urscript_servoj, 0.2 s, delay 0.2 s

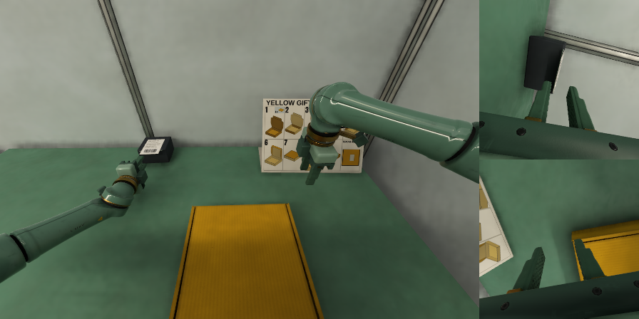R joints 99 36 -83 91 121 -114 -1, 563 -189 179, 11 -1 -99, -99 -4 -11, 45. L joints 59 46 -70 72 -34 -37 -144, 729 374 85, 99 9 -10, 10 1 100, 24. Torso joints 278. Base. Head 0 38. Camera 177 0 527, 79 0 -61, 0 -100 0
servoj([1.7273, 0.6367, -1.4541, 1.5896, 2.1202, -1.9832, -0.0109]) # right
rq_move(151) # right
servoj([1.0244, 0.7970, -1.2182, 1.2553, -0.5926, -0.6500, -2.5184]) # left
rq_move(198) # left
set_torso([0.278])
set_base([0.000, 0.000, 0.0000])
set_head([0.0000, 0.6583])

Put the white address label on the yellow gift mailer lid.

servoj([1.0878, 0.6630, -1.2151, 0.9887, -0.7934, -0.5084, -2.4011]) # left
set_base([0.000, 0.000, 0.0001])
